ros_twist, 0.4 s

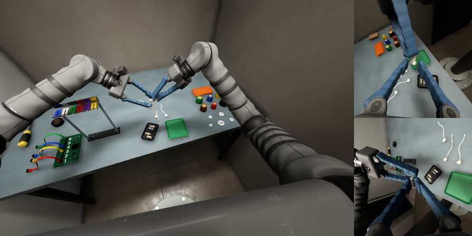R 524 10 243, 1 74 -67, 35 -63 -69, 9. L 532 44 217, -8 -76 -65, -86 38 -33, 28. Camera 95 -12 620, 62 -10 -78, -16 -99 0

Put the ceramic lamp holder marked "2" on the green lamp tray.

right_twist: {linear: {x: 0.000, y: -0.060, z: -0.021}, angular: {x: -0.23, y: 0.41, z: -0.23}}
right_gripper: {position: 0.000}
left_twist: {linear: {x: 0.038, y: 0.037, z: 0.038}, angular: {x: 0.00, y: 0.00, z: 0.00}}
left_gripper: {position: 0.028}
